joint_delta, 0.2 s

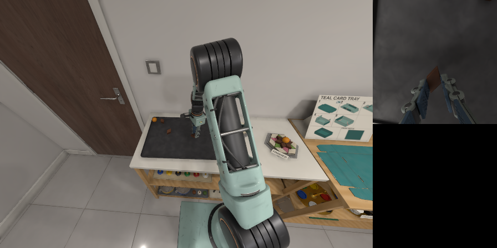R joints -24 41 -14 102 14 39 63, 519 112 73, 1 -1 -100, 88 48 0, 25. Torso joints 438. Base. Camera -1 140 714, 68 4 -73, 6 -100 0

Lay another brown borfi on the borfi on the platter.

R552487505473481542425498 B500500500
